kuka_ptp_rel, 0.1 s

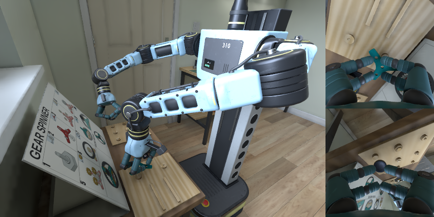R joints 72 44 -87 67 116 -67 -147, 552 -187 51, -3 56 -83, -93 28 23, 14, tips 19 -14 109, 19 16 109, -19 8 105, -19 -8 105. L joints 91 26 -113 79 95 -68 -99, 529 128 40, 0 0 -100, 87 49 0, 11, tips 19 9 110, 19 -18 110, -19 -18 110, -19 10 110. Torso joints 602. Base. Camera 651 480 449, -44 -77 -46, -88 48 3

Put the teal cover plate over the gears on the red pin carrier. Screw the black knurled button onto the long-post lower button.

R: PTP_REL {A1 0.51, A2 1.88, A3 -0.83, A4 3.12, A5 -0.01, A6 0.86, A7 1.08}
R: GRIP(0.0)
L: PTP_REL {A1 0.18, A2 -2.34, A3 -0.05, A4 0.43, A5 0.51, A6 -0.17, A7 -0.82}
L: GRIP(0.0)
